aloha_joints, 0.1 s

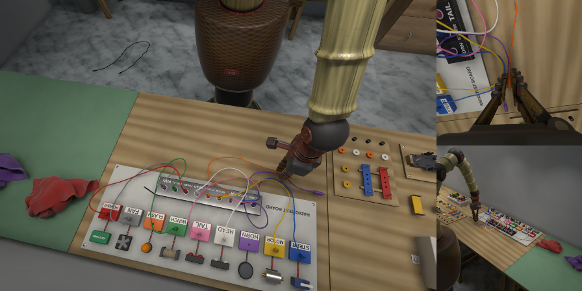R joints -23 41 20 89 -1 29 -59, 590 234 52, 0 -1 -100, -99 13 0, 10. Torso joints 285. Base. Camera 817 70 680, -41 -9 -91, -18 98 -1
[-0.396, 0.718, 0.356, 1.558, -0.009, 0.508, -1.032, 0.08, 0.285, 0.000, 0.000, 0.000]

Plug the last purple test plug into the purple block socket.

[-0.407, 0.731, 0.378, 1.568, -0.010, 0.464, -1.020, 0.00, 0.285, 0.000, 0.000, 0.000]
